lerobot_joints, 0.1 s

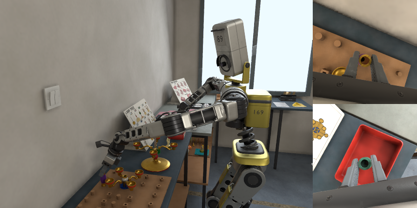R joints 92 71 -124 112 -136 67 -70, 417 -421 76, 31 -39 -87, -77 -63 1, 26. L joints 82 38 -107 60 73 -43 45, 651 331 82, 50 9 -86, 17 -99 0, 25. Torso joints 419. Base. Camera 126 1268 674, 25 -94 -24, -97 -25 -1
{"right_j1.pos": 91.7, "right_j2.pos": 71.2, "right_j3.pos": -124.2, "right_j4.pos": 112.2, "right_j5.pos": -135.9, "right_j6.pos": 66.9, "right_j7.pos": -70.0, "right_grip.pos": 24, "left_j1.pos": 81.6, "left_j2.pos": 38.2, "left_j3.pos": -107.3, "left_j4.pos": 59.8, "left_j5.pos": 72.9, "left_j6.pos": -42.9, "left_j7.pos": 44.6, "left_grip.pos": 23, "t1.pos": 419.5, "forward.pos": 0.0, "left.pos": 0.0, "turn_left.pos": 0.0}

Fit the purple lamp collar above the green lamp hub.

{"right_j1.pos": 91.6, "right_j2.pos": 71.2, "right_j3.pos": -124.3, "right_j4.pos": 112.1, "right_j5.pos": -135.9, "right_j6.pos": 66.8, "right_j7.pos": -69.9, "right_grip.pos": 49, "left_j1.pos": 81.6, "left_j2.pos": 38.2, "left_j3.pos": -107.3, "left_j4.pos": 59.8, "left_j5.pos": 72.9, "left_j6.pos": -43.0, "left_j7.pos": 44.6, "left_grip.pos": 0, "t1.pos": 419.3, "forward.pos": -0.2, "left.pos": 0.0, "turn_left.pos": 0.0}
